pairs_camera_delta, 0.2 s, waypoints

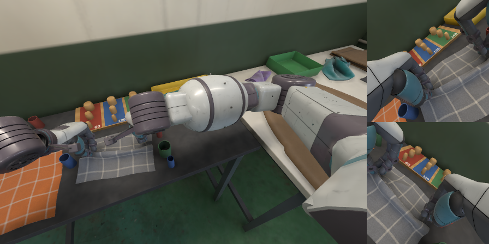R -150 61 580, -1 66 75, -48 -66 58, 0, tips 14 59 150, 30 58 153, 6 78 154. L -322 102 548, 1 66 75, 15 74 -66, 0, tips 21 -55 151, 29 -73 154, 6 -73 151. Head -32 49. Camera 530, 0 -66 -75

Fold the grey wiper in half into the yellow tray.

R: position x=+0 y=-1 z=-2 thumb thumb_x=+7 thumb_y=-7 thumb_z=+3 index index_x=+0 index_y=+6 index_z=+2 middle middle_x=+0 middle_y=-4 middle_z=+1 | L: position x=+0 y=-2 z=-2 thumb thumb_x=+4 thumb_y=-21 thumb_z=-9 index index_x=+0 index_y=+20 index_z=-8 middle middle_x=+0 middle_y=+1 middle_z=+0
